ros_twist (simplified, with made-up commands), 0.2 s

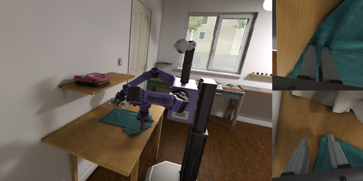R 666 -158 60, 52 -1 -85, -77 -44 -46, 35. L 305 118 14, 0 0 -100, 100 -7 0, 12. Base. Camera 90 1126 638, 27 -92 -29, -95 -30 7

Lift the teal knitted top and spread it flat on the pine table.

right_twist: {linear: {x: -0.022, y: 0.004, z: 0.003}, angular: {x: -0.11, y: -0.02, z: 0.16}}
right_gripper: {position: 0.035}
left_twist: {linear: {x: 0.000, y: 0.000, z: 0.000}, angular: {x: 0.00, y: 0.00, z: 0.00}}
left_gripper: {position: 0.012}
cmd_vel: {linear: {x: 0.000, y: 0.000}, angular: {z: 0.00}}
